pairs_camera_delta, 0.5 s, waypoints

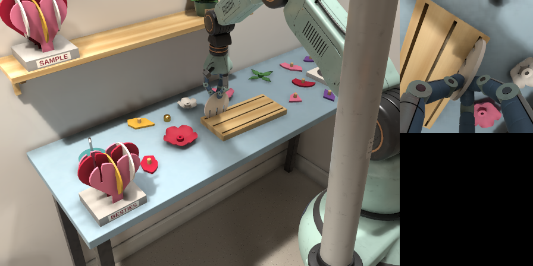R 59 -134 1334, 0 81 58, -57 -48 66, 1, tips 0 -11 146, 5 5 146, -6 5 145. Base. Camera 1545, 1 -81 -59

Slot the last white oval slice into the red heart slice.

position x=+0 y=-52 z=-38 grip=-1 thumb thumb_x=+0 thumb_y=+13 thumb_z=-7 index index_x=-14 index_y=-10 index_z=-10 middle middle_x=+13 middle_y=-9 middle_z=-9
